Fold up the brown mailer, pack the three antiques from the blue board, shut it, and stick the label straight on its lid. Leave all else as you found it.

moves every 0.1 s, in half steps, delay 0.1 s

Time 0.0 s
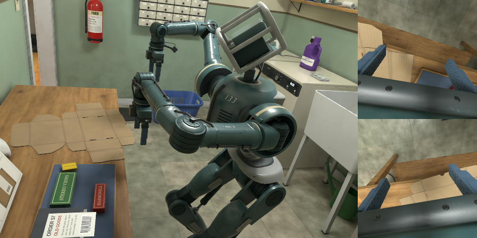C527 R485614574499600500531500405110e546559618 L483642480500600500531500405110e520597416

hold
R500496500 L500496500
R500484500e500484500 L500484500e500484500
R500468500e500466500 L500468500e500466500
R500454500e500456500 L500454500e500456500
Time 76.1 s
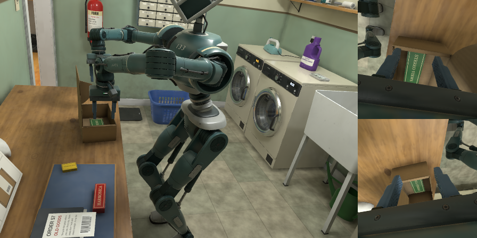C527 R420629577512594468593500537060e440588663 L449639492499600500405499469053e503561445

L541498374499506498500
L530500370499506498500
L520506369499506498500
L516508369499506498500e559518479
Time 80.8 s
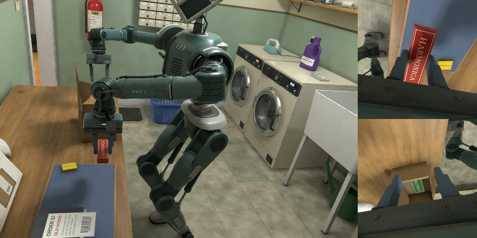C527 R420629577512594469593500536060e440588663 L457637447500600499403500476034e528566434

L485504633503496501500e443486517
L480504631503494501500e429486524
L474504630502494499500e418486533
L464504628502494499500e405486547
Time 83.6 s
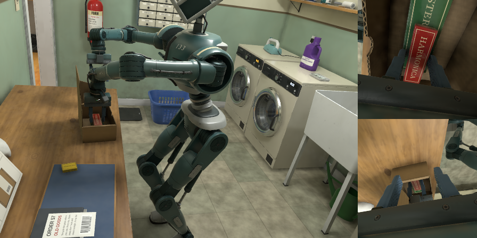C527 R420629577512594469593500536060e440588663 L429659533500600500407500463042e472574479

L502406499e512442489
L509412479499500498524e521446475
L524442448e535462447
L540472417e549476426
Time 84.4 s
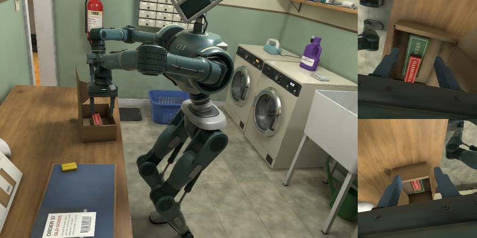C527 R420629577512594468593500536060e440588663 L443639505499600500407499462066e493561454

L549496385e592500430
L531496384500498500500e583508444
L500500382e562512462
L468504385499498498500
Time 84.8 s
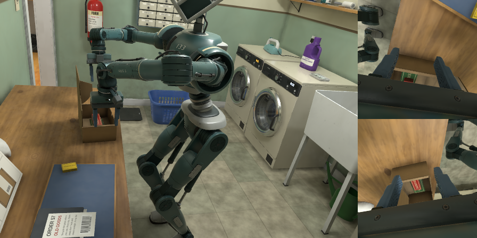C527 R420629577512594468593500536060e440588663 L449639480499600500408499461066e510562441

L439508394499498498500
L425510402
L420510407498498501500e454518520
L430508420e453516523
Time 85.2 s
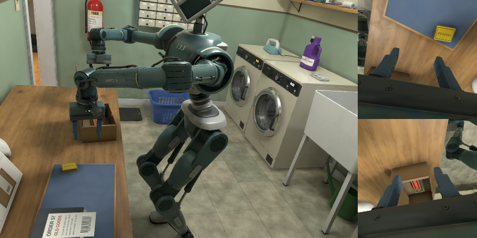C527 R420629577512594469593500536060e440588663 L433641456500600500409500459066e506566443

L447506440498498501500e461514521
L467504463
L483502486
L495500498
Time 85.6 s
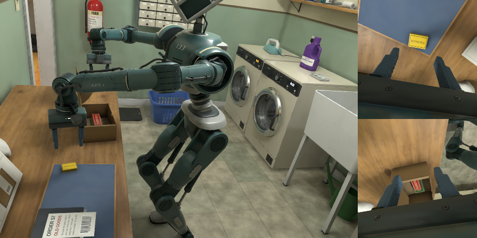C527 R420629577512594469593500536060e440588663 L427641449500600500409500459066e500569446

hold
hold
L501530502500496500500
L501560502
L501582502500496500500
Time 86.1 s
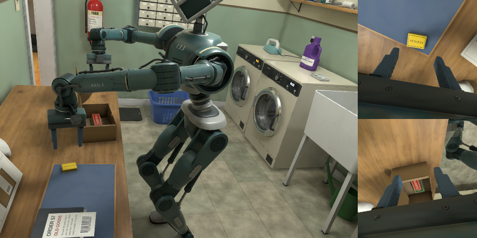C527 R420629577512594468593500536060e440588663 L427646449500600500409500458066e499572446

L498586501
L500574500e484534509
L499550503e489520508
L498524501
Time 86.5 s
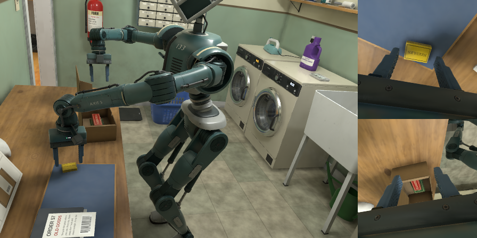C527 R420629576512594469593500536060e440588663 L427662449500600500410500456066e497579447

hold
hold
L500498500500500500477
hold
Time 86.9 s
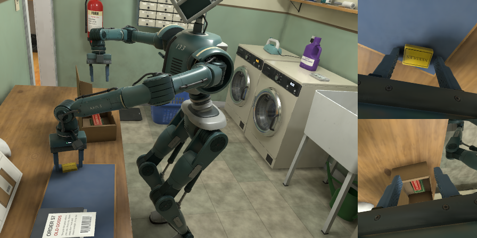C527 R420629577512594469593500536060e440588663 L427664450500600500410500456066e496580448

hold
hold
hold
hold
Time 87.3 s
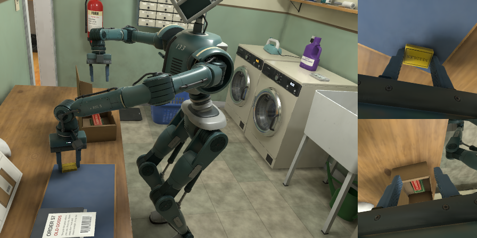C527 R420629577512594469593500536060e440588663 L427664450500600500410500456047e496580448

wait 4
L500472500
L499442503
L496410514500502500500
L497398529e511444499
